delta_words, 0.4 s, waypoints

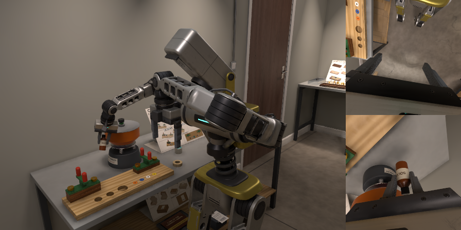R -380 567 1321, -30 94 18, -92 -23 -31, 32. L -35 381 893, 0 100 0, 66 0 -75, 110. Base. Camera 773, -1 31 95, 100 3 0

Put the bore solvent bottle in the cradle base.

R right 13 down 37 near 151 tipaway 14 ccw 3 tipright 2 close 10 L right 0 B500500500
